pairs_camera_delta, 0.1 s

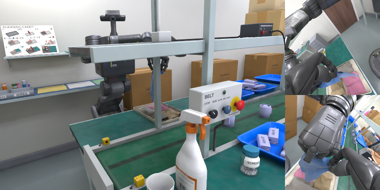R 114 -150 1224, 2 94 33, 87 -18 46, 0, tips 14 39 125, 24 51 126, 6 52 126, -10 43 56, -22 41 51. L 67 -176 1294, 6 98 20, 79 -17 59, 0, tips 14 -36 126, 23 -48 125, 7 -49 126, -10 -43 56, -22 -42 51. Base. Camera 461, -5 -96 -27

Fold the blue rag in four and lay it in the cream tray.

R: position x=+27 y=-4 z=+18 rotation rx=+0.0 ry=-0.5 rz=+0.0 thumb thumb_x=+3 thumb_y=+21 thumb_z=-8 index index_x=-3 index_y=-10 index_z=-4 middle middle_x=+0 middle_y=-9 middle_z=-4 ring ring_x=+0 ring_y=+0 ring_z=+0 little little_x=+1 little_y=-1 little_z=+0 | L: position x=+27 y=-4 z=+18 rotation rx=+0.4 ry=-0.6 rz=+0.1 thumb thumb_x=+3 thumb_y=-23 thumb_z=-8 index index_x=-3 index_y=+9 index_z=-4 middle middle_x=-2 middle_y=+9 middle_z=-5 ring ring_x=+0 ring_y=+0 ring_z=+0 little little_x=+0 little_y=+0 little_z=+0 | base forward=+0 left=+0 turn_left=+0.0
